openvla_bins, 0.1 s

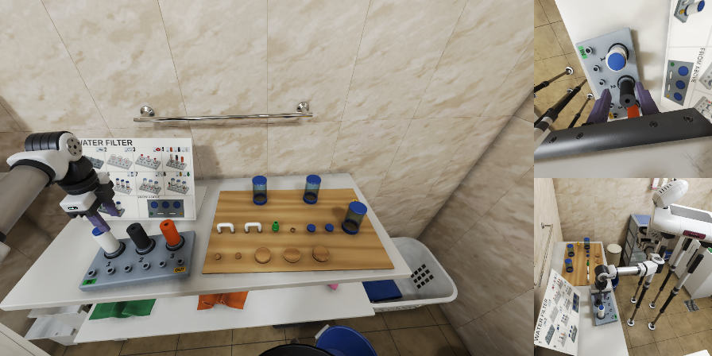R -429 113 556, 0 78 63, -12 -63 77, 44. Base. Head 20 39. Camera 1428, 0 -78 -63

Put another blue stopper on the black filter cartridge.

148 127 130 126 131 131 101 128 128 128 128 128
